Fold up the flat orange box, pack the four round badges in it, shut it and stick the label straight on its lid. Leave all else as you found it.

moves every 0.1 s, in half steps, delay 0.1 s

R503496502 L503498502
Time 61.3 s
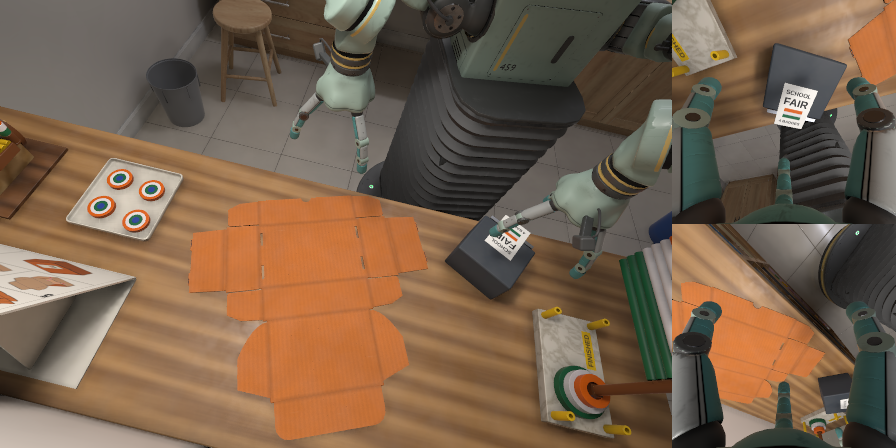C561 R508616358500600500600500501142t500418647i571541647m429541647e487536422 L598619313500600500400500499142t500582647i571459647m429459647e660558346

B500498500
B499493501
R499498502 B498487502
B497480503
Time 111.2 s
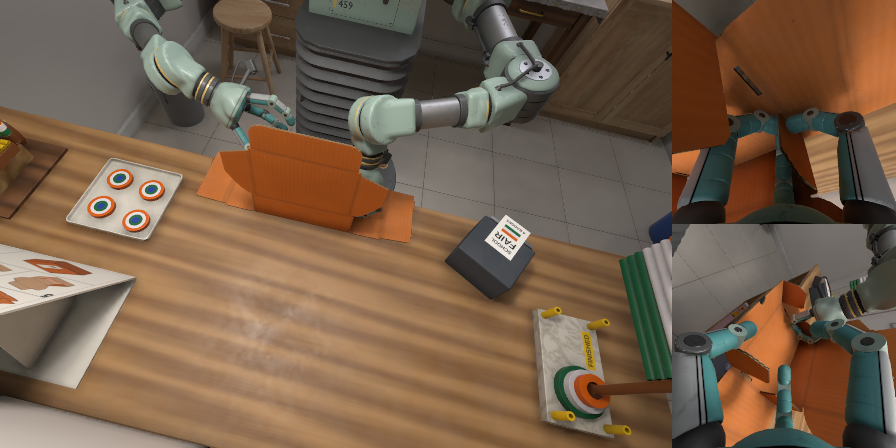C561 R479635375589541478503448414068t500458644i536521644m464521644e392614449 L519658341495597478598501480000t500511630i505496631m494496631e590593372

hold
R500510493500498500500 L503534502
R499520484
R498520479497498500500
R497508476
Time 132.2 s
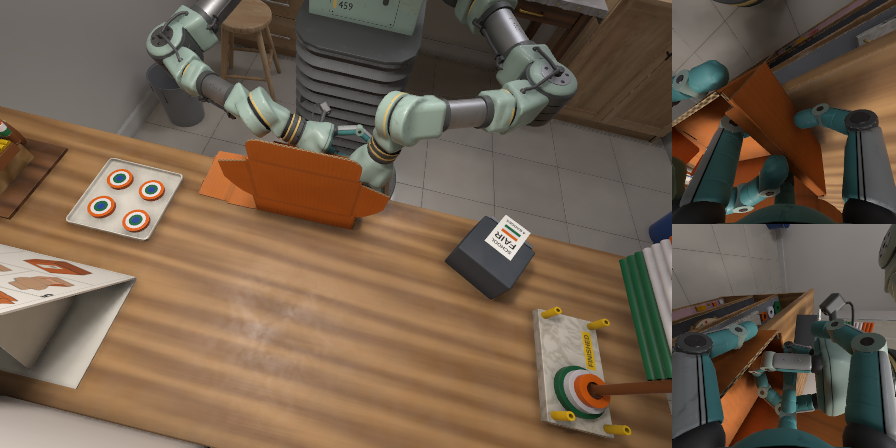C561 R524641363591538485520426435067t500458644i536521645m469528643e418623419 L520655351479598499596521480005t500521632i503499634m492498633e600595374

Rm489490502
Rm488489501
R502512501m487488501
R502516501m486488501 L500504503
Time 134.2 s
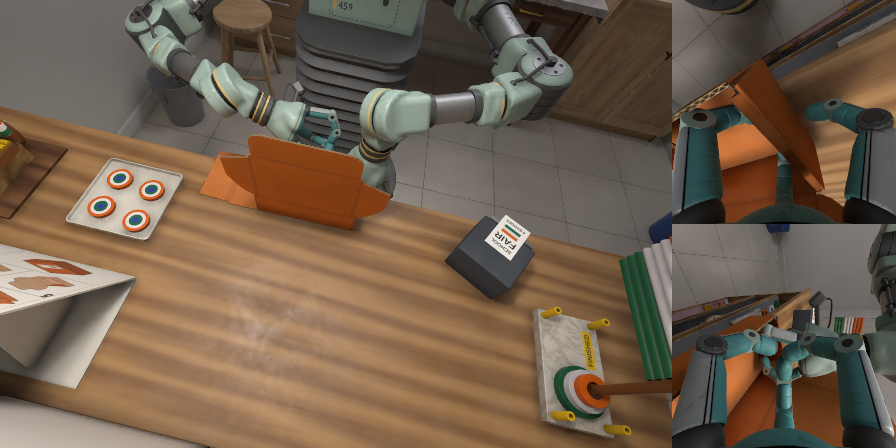C561 R503631366591540486522428434027t500475632i517509629m482510629e405616428 L521653348493600496598506482049t500536637i529484631m475487633e592589372

R383486506502502518500m492505503 L500444500t500495497i497501502
R383490506502500518500t500498501 L499428502t500495497
R383490506503500520500 L512432501500500497500t500497498
R383490506503500520500 L531454498499498492500
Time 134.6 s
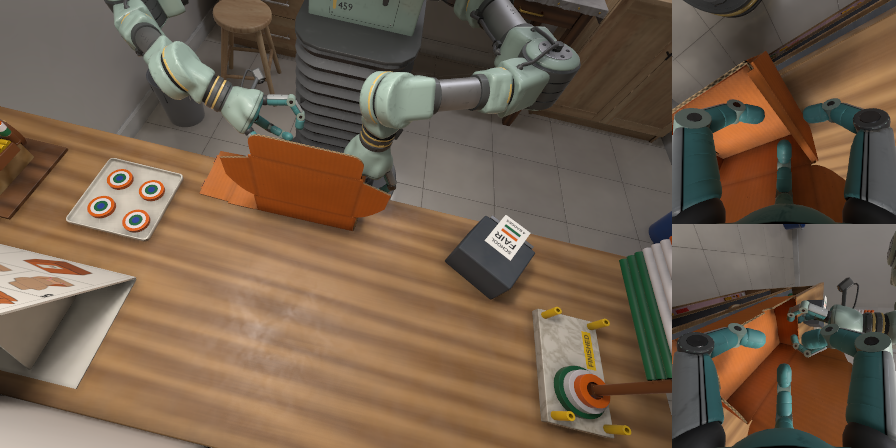C561 R484630367586548486528431433044t500469633i526515632m475515632e398609435 L521644348494600496598506482045t500531633i527484633m474485633e592584373

R383494506501502523500t500500499 L538482495497498490500
R388500506499500526500 L527506497
R399518512492496531500 L512516501
R417544517483492537500 L503520502
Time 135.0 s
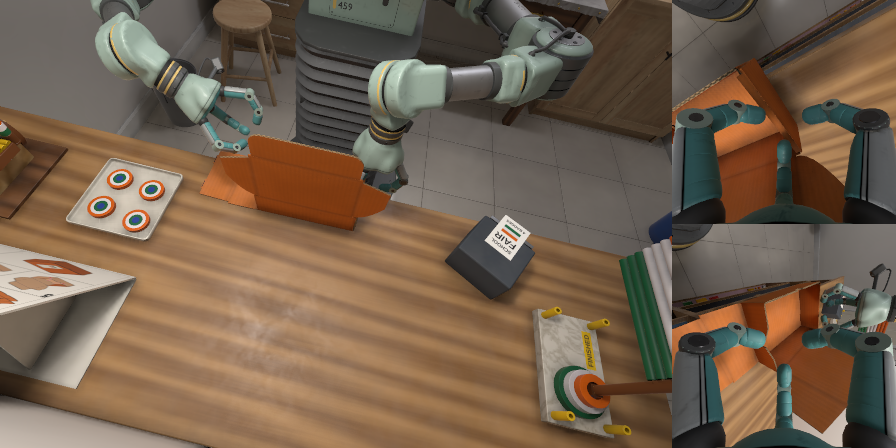C561 R462630368578560486537436433044t500469632i526515632m474515632e392602442 L526641347498600495599501483045t500530633i526485633m474485633e594579373

R432568523476488541500 L502516501
R444580524472486544500 L503516500
R448586525469486544500 L503518500
R451586524468486546500 L504520498i501499503m500499500
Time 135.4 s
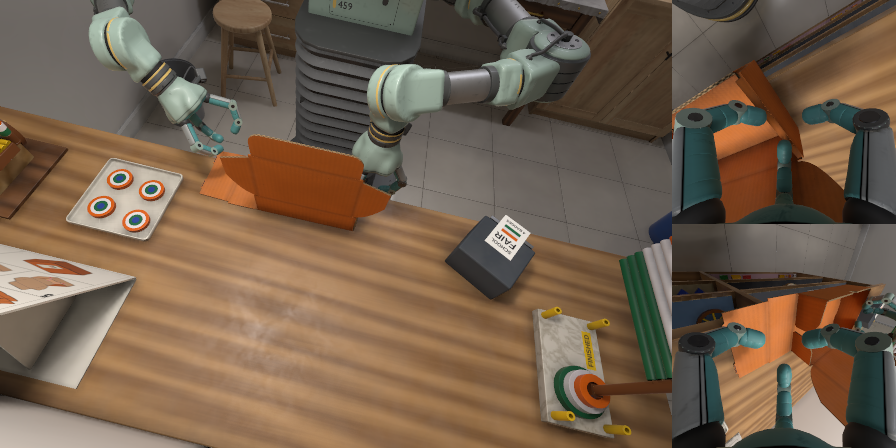C561 R449643372562576481558439446044t500469632i526515632m474515632e389600449 L526643348498600495599501483044t500530633i525486630m474486632e594581373

R461570521473488538500 L504520498500500497500
R479538512 Li502498504
Li502498505
Li502498506m500498502
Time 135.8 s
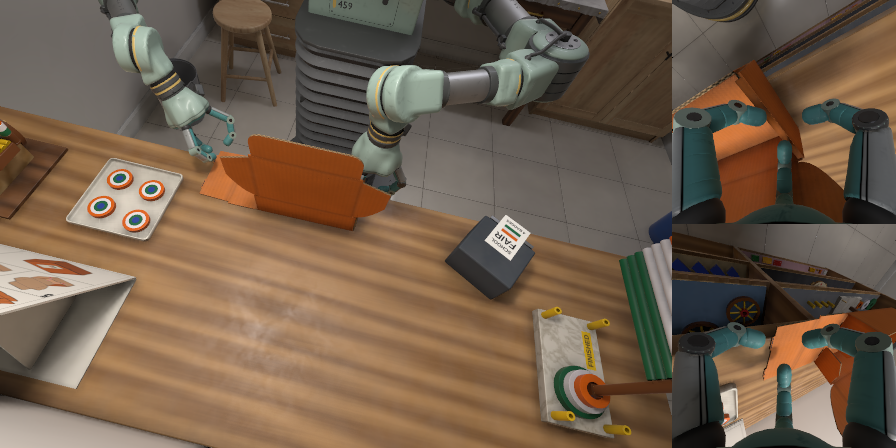C561 R442655375548584473573445459044t500469632i526515632m474515632e386601456 L526643348498600495599501483044t500530632i526486630m474486631e594581373

hold
Li502497506
Li502497507
R504500501 Lm499498502
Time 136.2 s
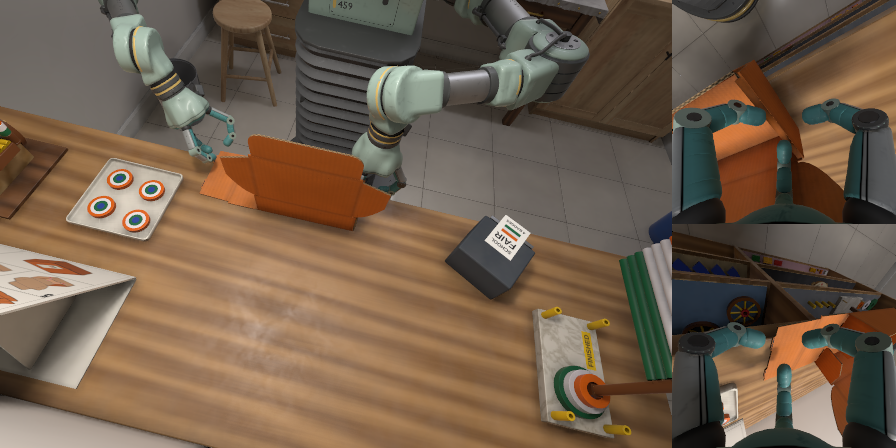C561 R442655375548584473573445458044t500469632i526515632m474515632e386601456 L526643348498600495599501483044t500530632i526485630m474485632e594581373

R514516498500502500500 Li502497507m499498502
R527532497500504500500 Li503497507
R542528493 Li503497508
R550508491 Li504497508
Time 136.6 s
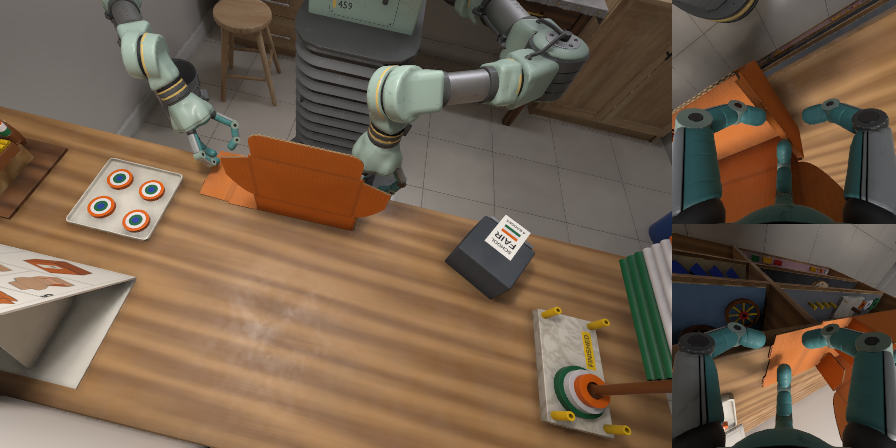C561 R445659375547584472572445457044t500469632i526515632m474515632e387603454 L526643348498600495599501483044t500530632i526485631m474485633e594581373

R540468492
R526436494500500503500 Lm499498501
R523410495502500504500 Li505496508
R533404494504500505500t500501500
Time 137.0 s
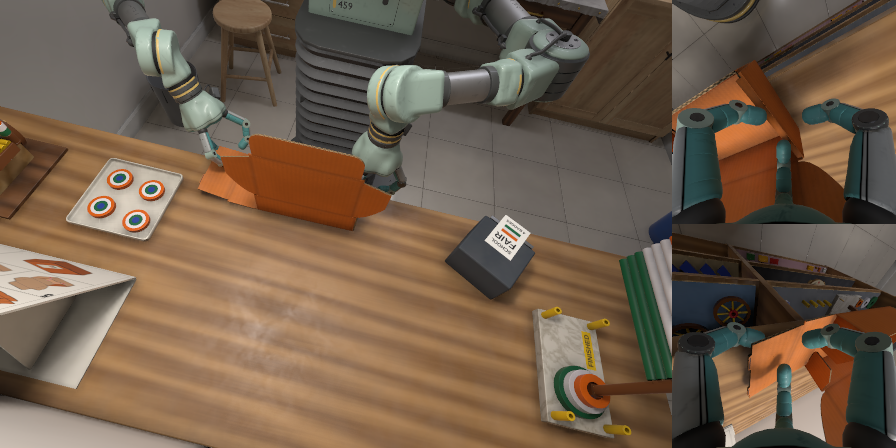C561 R451650373546584472572446457044t500469632i526515632m474515632e388600450 L526643348498600496598501483044t500530632i525486632m474484633e594581373

R551404490504500508500 Li505494508
R568408487506500509500 Li506493508
R583422483506500512500t500502500 L503520500i506491508
R592438484507500510500e550452415 Li507490508e494512498
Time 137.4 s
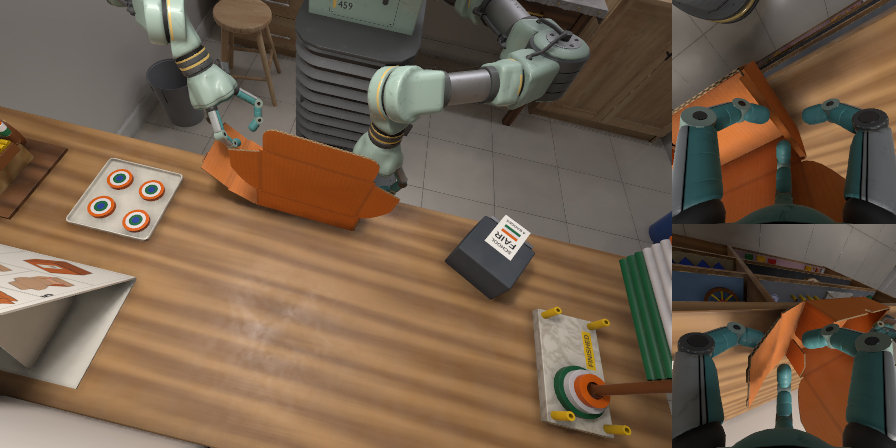C561 R462634371541588475575452455044t500469633i526515632m474515632e393592439 L526643348498600496599501483043t500530632i525489632m474484633e594581373

R592460484506500509500 Li507489508
R581474486504500508500 Li507488508m499500500
R559488490 Li507487508
R527494492500498503500
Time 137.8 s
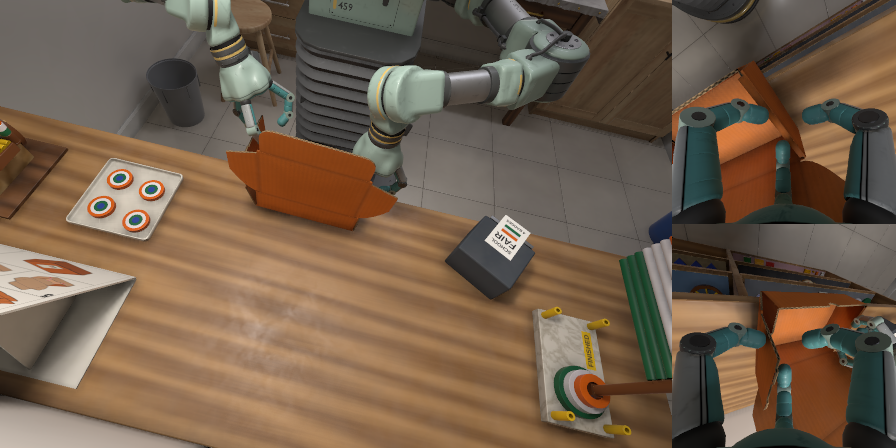C561 R475628369537590478578457454044t500470633i526515632m474515632e400587428 L526643348498600496598501483044t500530632i526488632m474483633e594581373

R473496496503490495500 Li508487508m500501500
R425492496503480490500
R392490497502476484500 Li508489508
R385492497501474481500 Li509490508
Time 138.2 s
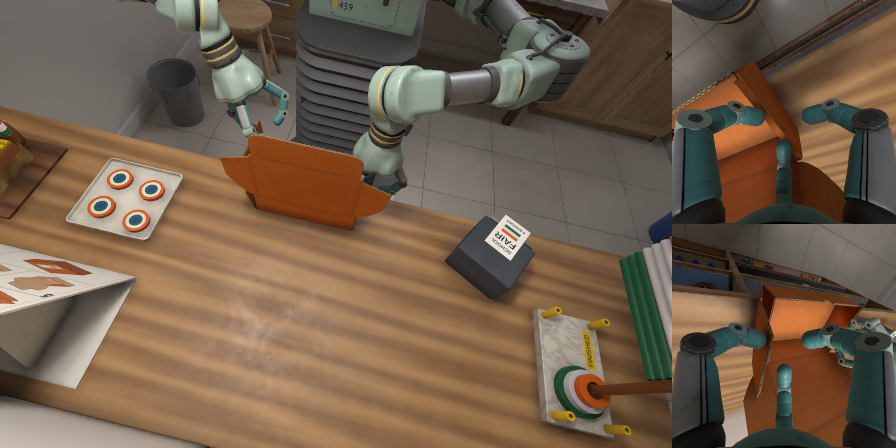C561 R469628368541589482579455459044t500470633i526515632m474515632e400587428 L526643348498600496598501483045t500530632i526483632m473484633e594581373

R387502496498474482500 Li509491508
R390516496494474481500
R395536496488476479500t500499500
R405552496486480478500
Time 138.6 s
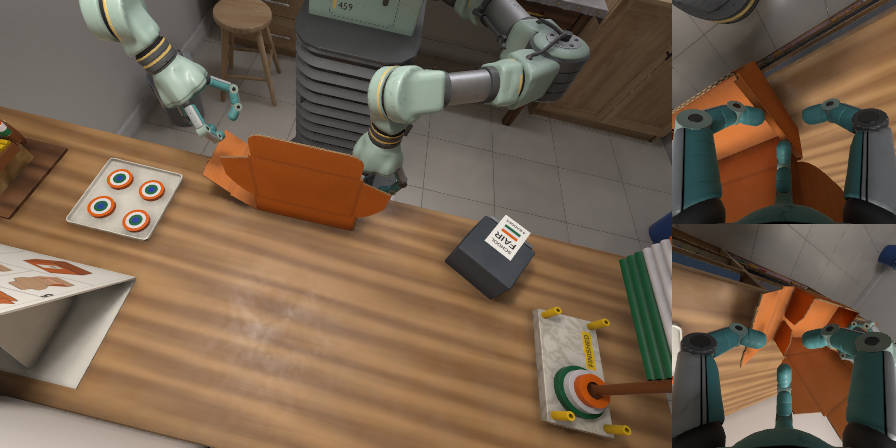C561 R449629368555583488579444473043t500470633i526515632m474515632e393589439 L526643348498600496598501483045t500530632i526483632m473484633e594581373

R427574495486484478500 Li510492508
R459584493488488479500 Li510492509
R509576487486494485500
R556550483489498492500
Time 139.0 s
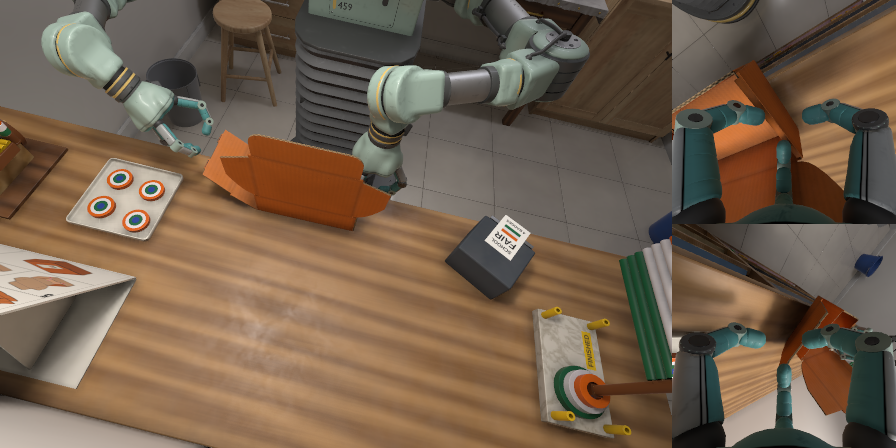C561 R437642367567573488572432486044t500470633i526515632m474515632e391598444 L526643347498600496598501483045t500530632i526484632m473484633e594581373

R580502483492500497500
R585460484 Li510491509
R585438484498500506500
R588440484502500511500 Li511492509
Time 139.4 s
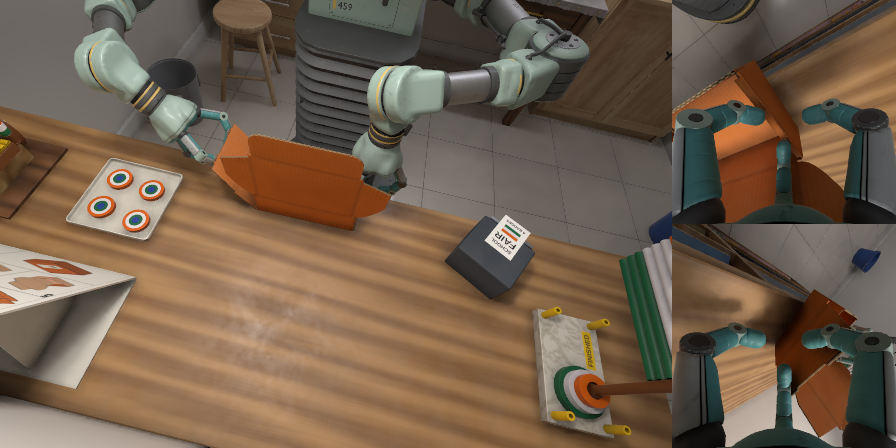C561 R450642363569571484570430489044t500469633i526515632m474515632e393602442 L526643348498600496598501483045t500530632i526484632m473484633e594581373

R586456485502500514500m499500501
R582472487502500514500
R571488489501500516500m499501501
R561498490503502520500
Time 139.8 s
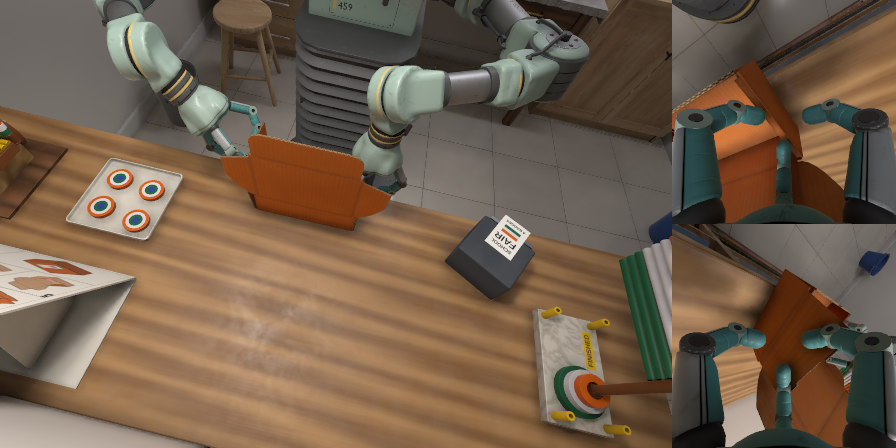C561 R465635361563577485576436488044t500469633i526515632m473514633e397598433 L526643347498600496599501483045t500530632i526484632m473484633e594581373

R549508490504502525500
R539518493506502529500m500501500 Li512493509
R532524496507500535500e542462451
R527528497508500540500
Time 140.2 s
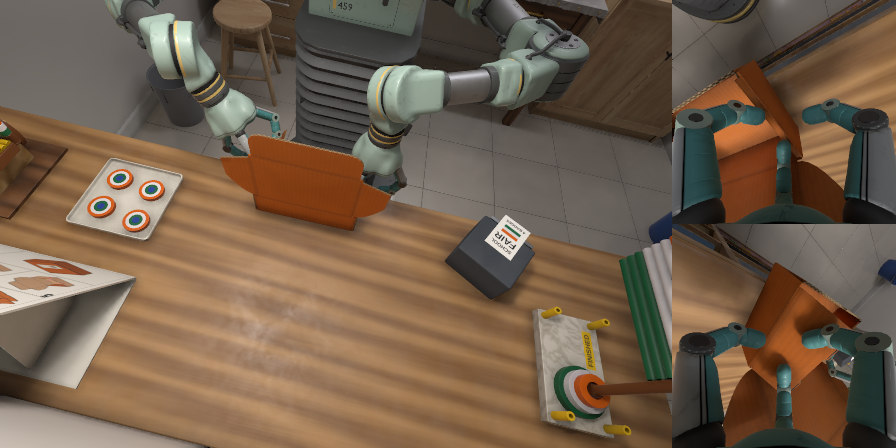C561 R473638359547587488586451485044t500469633i526515632m474515633e405592423 L526643347498600496599501483045t500530632i526484632m473484633e593581373

R520528497507500542500i501501501
R513526499507502539500
R506518499504502525500
Ri501500502
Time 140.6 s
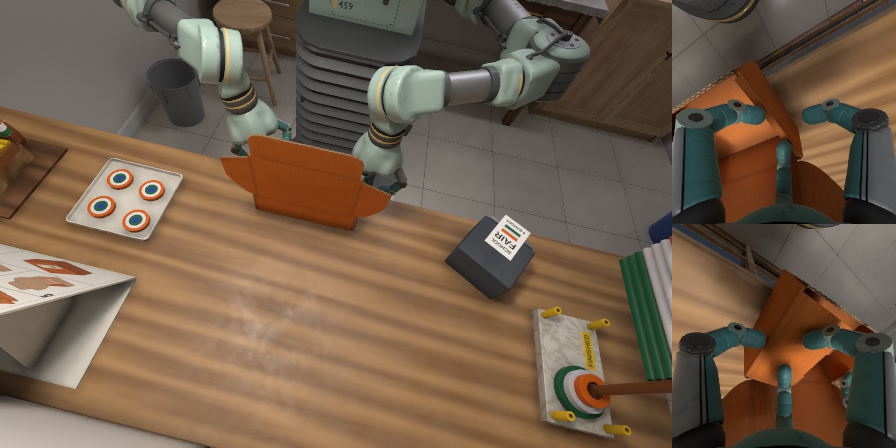C561 R476642359527596491594472483044t500469633i525516631m474516633e411586416 L526643347498600496599501483045t500530632i526484632m473484633e593580373

Ri502500502
hold
hold
Ri502499502
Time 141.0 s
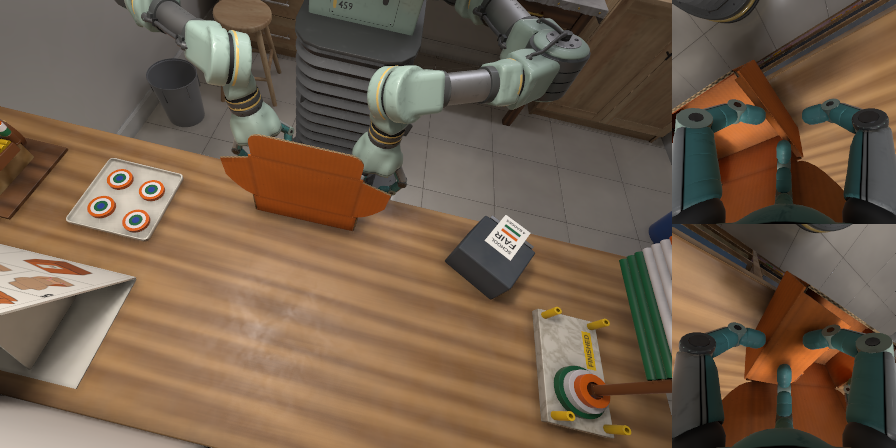C561 R476642359525597492595474483045t500469633i526516632m474516633e413585415 L526643347498600496599501483045t500530632i526485632m473484633e593580373

R500506500500500503500
R498518499500500510500
R500530497501500520500
R500536497501502523500i502498502
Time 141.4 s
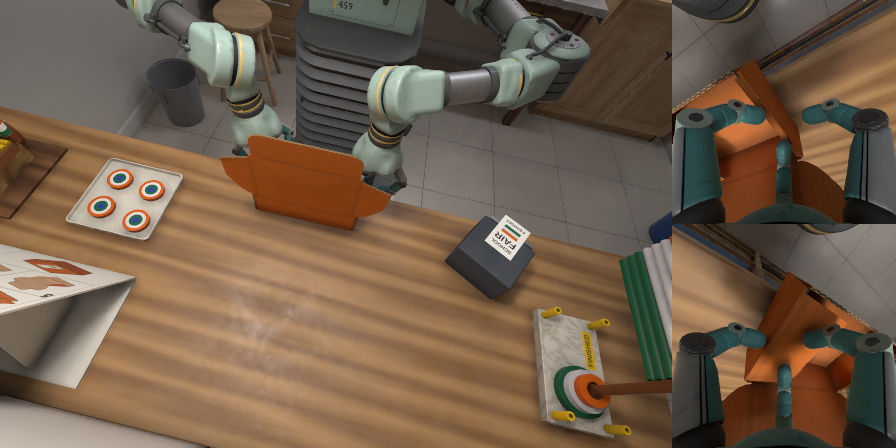C561 R475644358521597492596478483045t500469633i526516633m474516633e414584414 L526643347498600496599501483045t500530632i526485632m473484633e593580373

R501536498501502523500
R498536499503502520500
R498532499503500517500
R498520499502500511500i501499501 Li512493509
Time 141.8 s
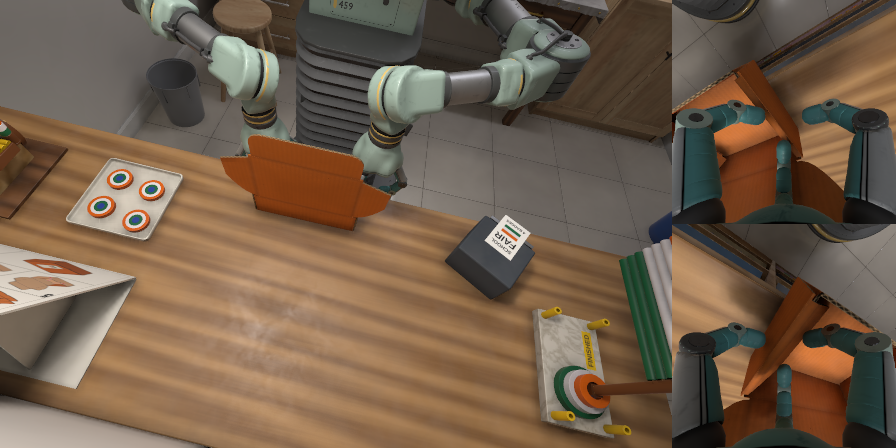C561 R475650358508599493598491482045t500469633i527516634m474516633e419583410 L526643347498600496599501483045t500530632i526484632m473484633e593580373

hold
Ri500498500
hold
R499500502i500498499
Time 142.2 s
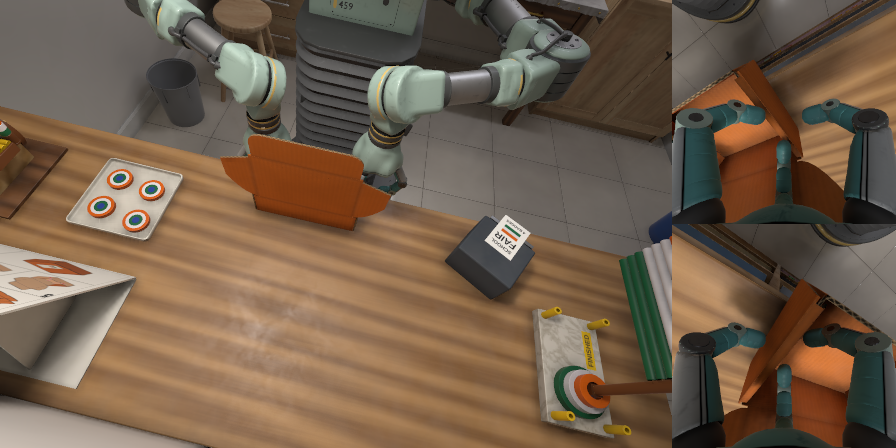C561 R475652358504600494598495481046t500469633i527516634m474516633e421584409 L526643347498600496599501483045t500530632i526485632m473484633e593580373

Rt500502500i498498499m504497500
R499502502t500503500i497498499 Li512493509
R500504500500500497500m505497500
Rt500506500i496497499m505497499
R499504502499500494500i495496499m505497499
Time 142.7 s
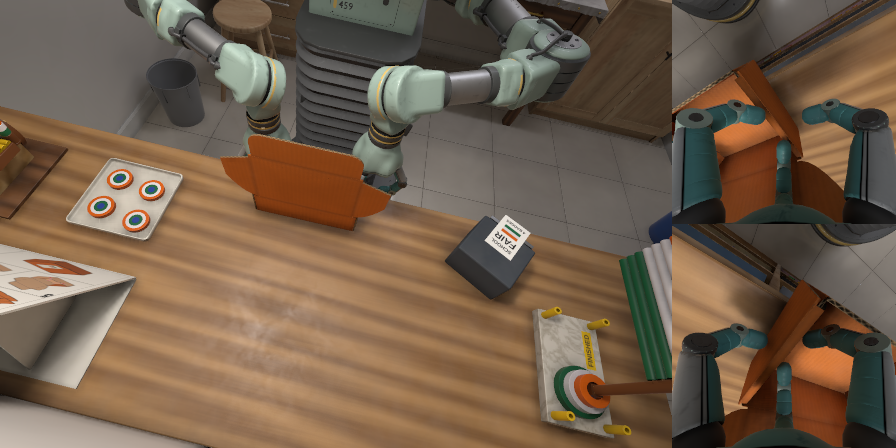C561 R475652358505600494598494482041t500472633i526516633m477514633e421584409 L526643347498600496599501483045t500530632i526485632m473484633e593580373

Rt500504500m505496500
R497502500499500494500t500498500i496497500
R499502502i496497500m504496500
R497502500501500496500i496497500m505496499
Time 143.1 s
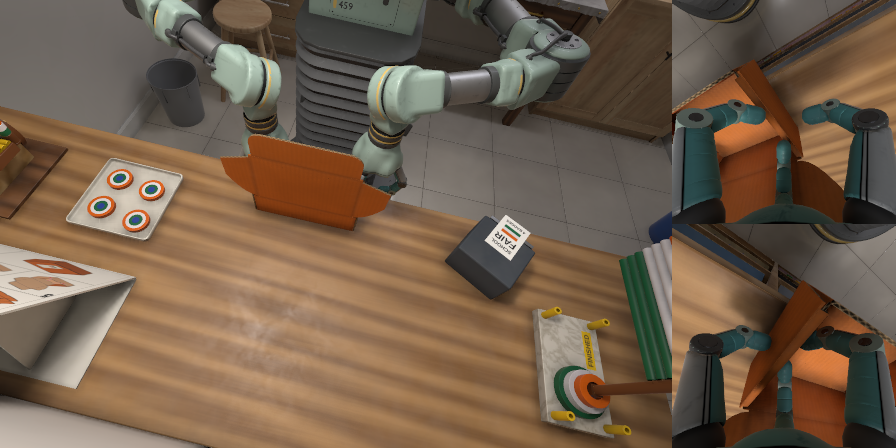C561 R475653358508599493598491482032t500476633i521513633m481512634e420585410 L526643347498600496599501483045t500530632i527485632m473484633e593580373

R499502502500500497500i495497500m500499499
R496502502498500496500i495497500 Li513493509
R496504502498500496500i495496499m499499499
R494502501499500494500i495495499
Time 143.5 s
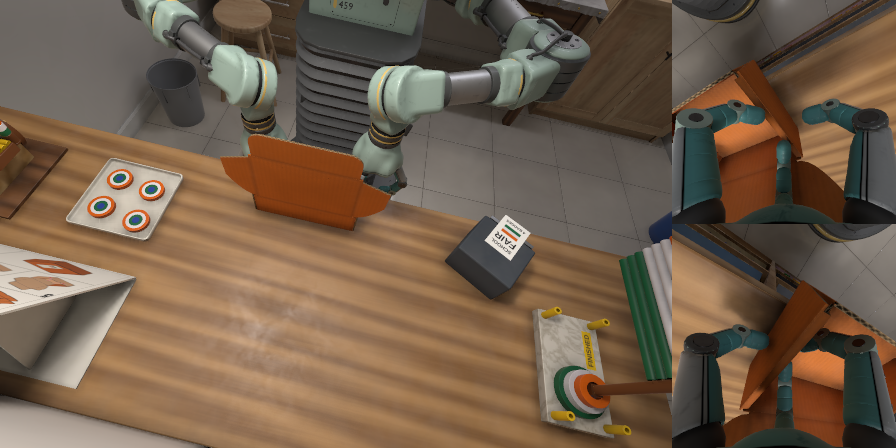C561 R475653358510599493598489482030t500473633i517512634m482511633e418586411 L526643347498600496599501483045t500530632i526484632m473484633e593580373

R493504500
R493504500501500496500i496494499
R493504500500500497500i496493499
R492506501500500497500i496493499
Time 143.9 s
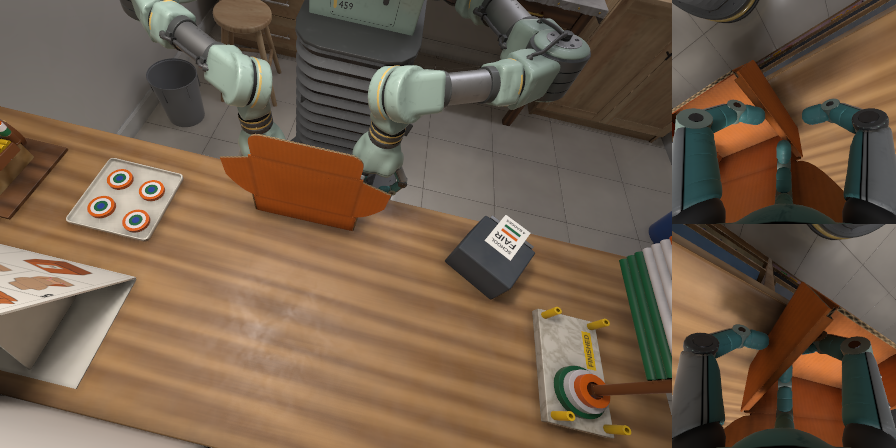C561 R475653358514599492597485482029t500473633i514513634m482512633e417588412 L526643347498600496599501483045t500530632i526484632m473484633e593580373

R492506501500500497500i495493498
R493506500499500494500i495492498
R493506500i496491498
R493506500500500497500i496491498 Li513495508
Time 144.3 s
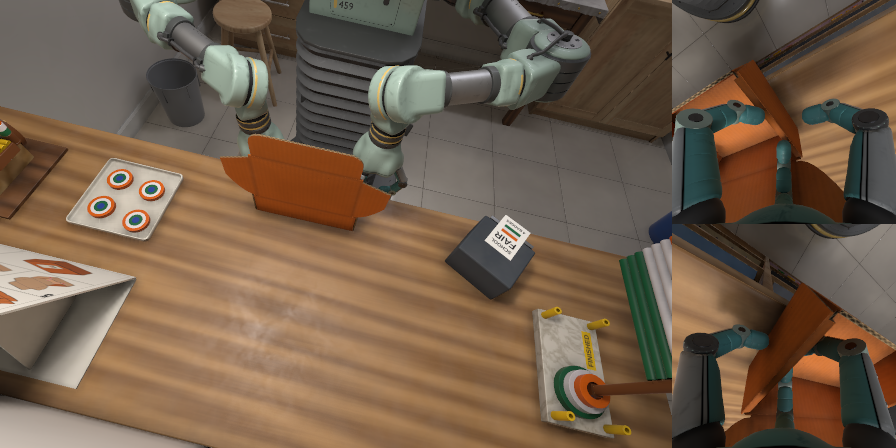C561 R475654358516598492597483483028t500473633i511513634m482512633e416589413 L526643347498600496599502483046t500530632i526484632m473484633e593580373

R493506500500500497500i496491498
R491508499500500497500i495491498
Ri496490498 Li513495509
Ri495490498
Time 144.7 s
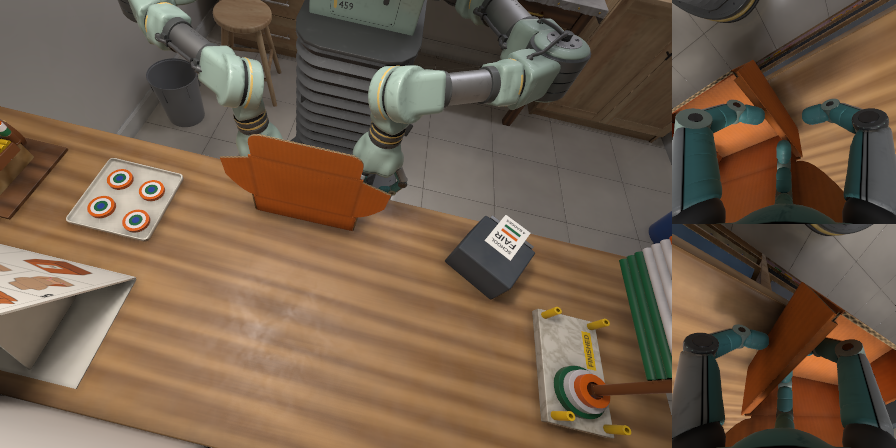C561 R475654358519598491597480483027t500473633i509513635m482512633e415590413 L526643347498600496599502483046t500530632i527484632m473484633e593580373

Rt500503500i499491497
Rt500511496i490486489m510493494
R492504501t500517491i482481479m518488486
R492504501500502500500t500519488i477478471m523484479
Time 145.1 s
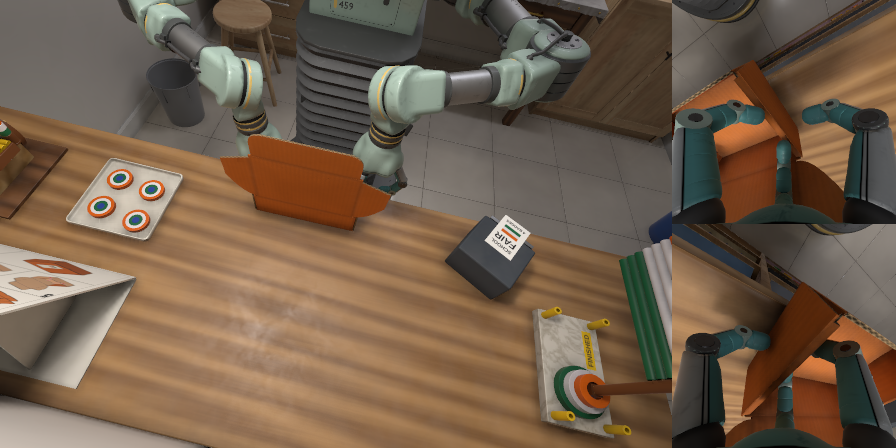C561 R475654358519598491597480483023t500477632i507513635m483512632e414590414 L526643347498600496599502483046t500530632i527484632m473484633e593580373

Ri480478474m517484483 Li513496508
Rt500519488i481479478m517485484
Rt500518489i480483479m518489486
R498500499i481486481m518490486
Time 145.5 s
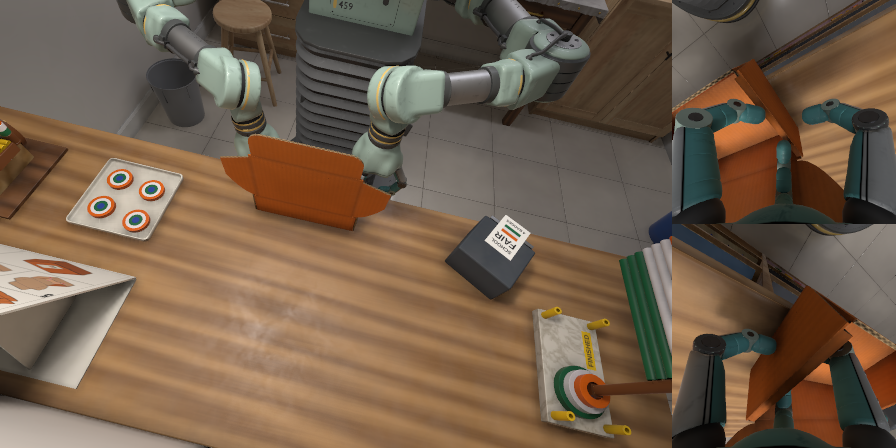C561 R474655359519598491596480483007t500482630i501504629m490505628e414590414 L526643347498600496599501483046t500530632i527485632m473484633e593580373

R498502499500500497500t500517489i480485479m518490484
hold
R498504499501500496500m518490483
R498506499 Li513494509
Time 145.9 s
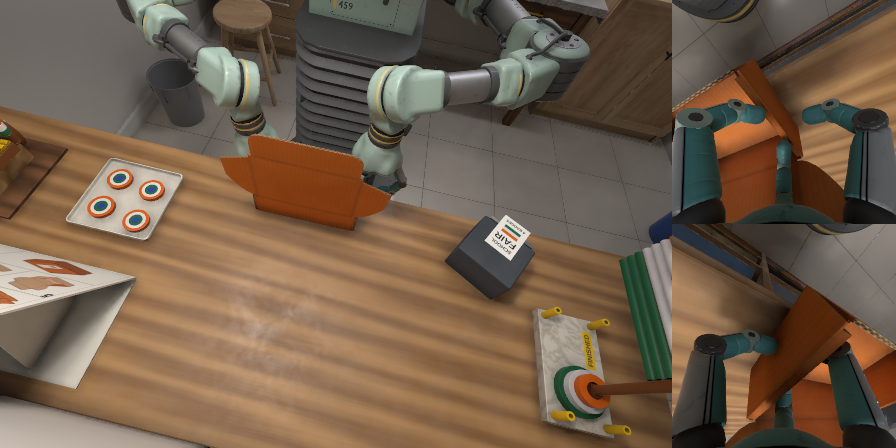C561 R474655359519598491596479483006t500483631i501504630m490505630e414590414 L526643347498600496599501483045t500530632i527485632m473484633e593580373

R500506500500500497500
hold
hold
hold
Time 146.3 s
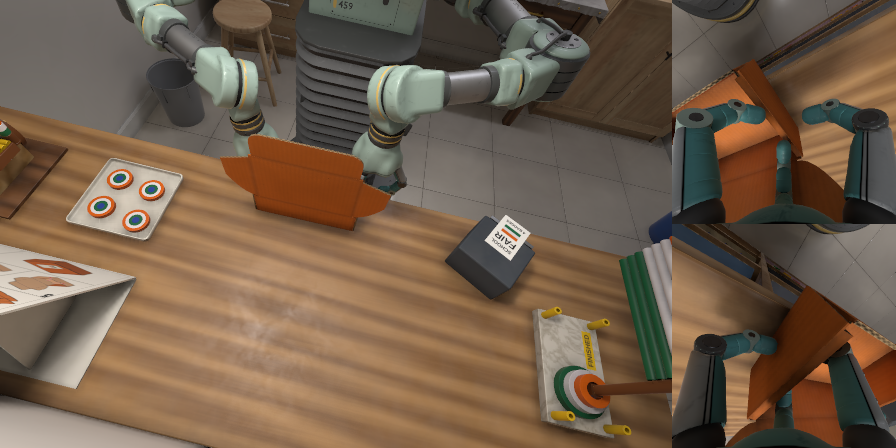C561 R474655359520597490596478483006t500483631i501505630m490505630e413591415 L526643347498600496599501483045t500530632i527485632m473484633e593580373

B505499499
B515495498
Li512493508 B527492496
Rt500518488i479483477m520488482 B534490495
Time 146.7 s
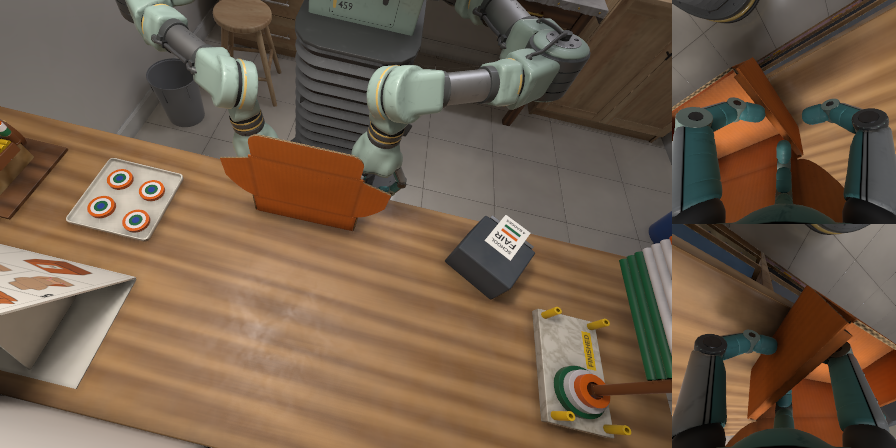C561 R472655356520598490596479483006t500483631i501505631m490506630e411591410 L524642345498600496598502483048t500530632i532486634m473484633e590581368

Li505494506 B535489494
Li501495506 B528491496
Li498495506 B515495498
Li495494507m500501499
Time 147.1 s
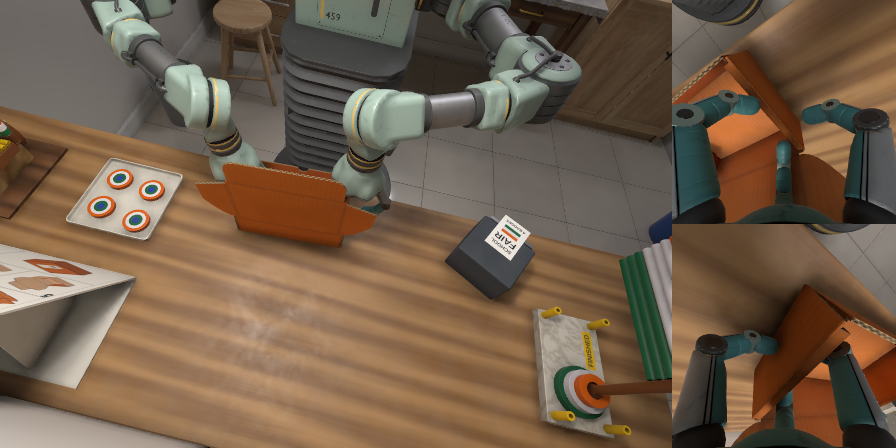C561 R464655344521597491596478482006t500484631i501506631m490507631e405591401 L515643333498600498598502481052t500530632i538486633m473484633e583580357

R499506504 Li494494507
Li494494507
Ri478483475m520488480 Li495493506
Li496493506
